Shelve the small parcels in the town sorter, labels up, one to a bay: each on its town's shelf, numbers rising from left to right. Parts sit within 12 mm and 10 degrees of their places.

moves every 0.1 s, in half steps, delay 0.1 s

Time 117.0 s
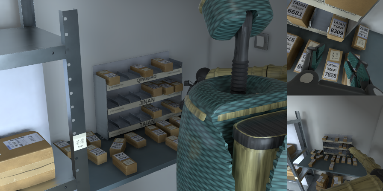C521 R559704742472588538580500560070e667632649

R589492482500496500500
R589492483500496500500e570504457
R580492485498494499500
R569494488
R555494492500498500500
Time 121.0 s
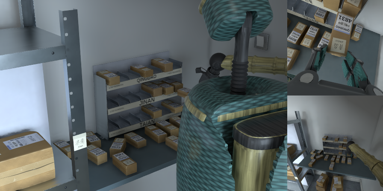C521 R566679719470588537577500563055e688625636

R418456446500502500500e461480526
R421458444e456478526
R421458444e454476526
R423456445500502500500e452476525
R423456445e448474526
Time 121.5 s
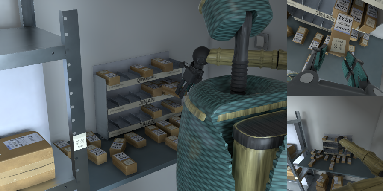C521 R545667703471588537578500562055e676619643

R421458444e442472526
R421456444499502502500e442472524
R421456444e434470524
R421458444e433466521
R423458445500500500500e429468520
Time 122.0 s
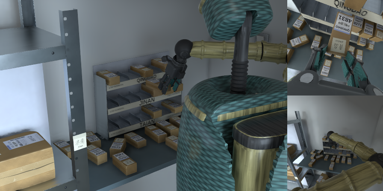C521 R523656688471588537579500561055e660611650

R423456445500502500500e428466517
R428460448e431466514
R434466455e440472511
R447472463e450478507
R459478471e459482504
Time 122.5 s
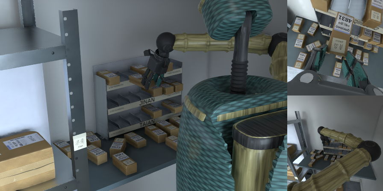C521 R504645674472589537580500560055e641602655

R474484482501502503500e472488502
R490492493
R499496497
hold
hold
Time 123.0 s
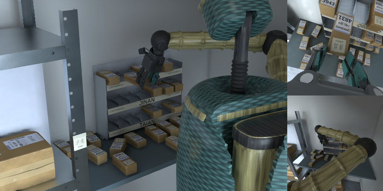C521 R499643671472588538581500559055e635599655

R472508535
R447514571e446512513
R434518586e433518515
R437516583e436516512
R450508566502500501500e445510508
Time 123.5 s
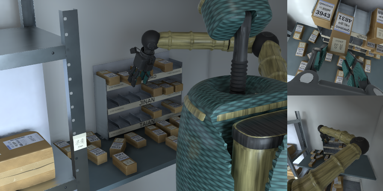C521 R488646686472589537581500559055e626601657

R464504550e461508505
R475506532e476508503
R486508519
R495504509
hold
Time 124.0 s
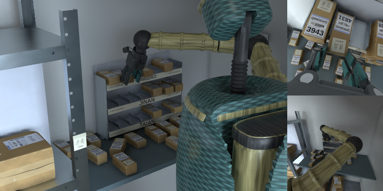C521 R480647696472588538581500559055e615603659

hold
hold
hold
R498502499500500500510
R498502499500500500509
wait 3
R500498500
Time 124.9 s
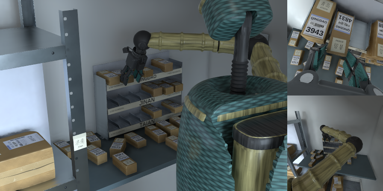C521 R480648696472588538581500559064e615603659

R511496485
R529496461
R516496448e520494498
R473496452e477498501
R443504474e447498502
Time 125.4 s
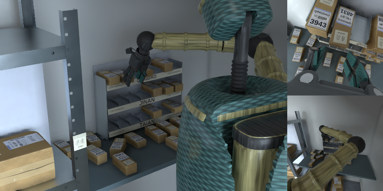C521 R484647690472588538581500559064e619602658

R446508506e451502502
R466504523e464504501
R484500524e477504501
R489500515
hold
